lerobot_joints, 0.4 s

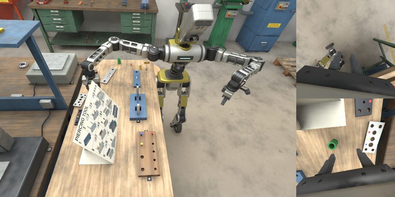R joints 75 111 -82 83 96 -85 -34, 206 -660 106, 0 1 -100, 9 -100 -1, 67. L joints 101 52 -90 108 99 -97 101, 419 219 176, 0 1 -100, 70 -71 0, 29. Torso joints 419. Base. Camera 1070 -380 921, -68 10 -73, 8 100 5
{"right_j1.pos": 75.3, "right_j2.pos": 111.3, "right_j3.pos": -82.2, "right_j4.pos": 82.6, "right_j5.pos": 96.5, "right_j6.pos": -85.1, "right_j7.pos": -34.0, "right_grip.pos": 61, "left_j1.pos": 100.6, "left_j2.pos": 52.2, "left_j3.pos": -89.5, "left_j4.pos": 108.2, "left_j5.pos": 98.7, "left_j6.pos": -96.6, "left_j7.pos": 101.3, "left_grip.pos": 26, "t1.pos": 419.0, "forward.pos": 0.0, "left.pos": 0.0, "turn_left.pos": 0.0}

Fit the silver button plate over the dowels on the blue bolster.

{"right_j1.pos": 73.9, "right_j2.pos": 99.6, "right_j3.pos": -80.9, "right_j4.pos": 56.6, "right_j5.pos": 96.2, "right_j6.pos": -85.8, "right_j7.pos": -49.7, "right_grip.pos": 71, "left_j1.pos": 100.7, "left_j2.pos": 52.2, "left_j3.pos": -89.5, "left_j4.pos": 108.2, "left_j5.pos": 98.7, "left_j6.pos": -96.6, "left_j7.pos": 101.3, "left_grip.pos": 26, "t1.pos": 419.1, "forward.pos": 0.2, "left.pos": 0.0, "turn_left.pos": 0.0}
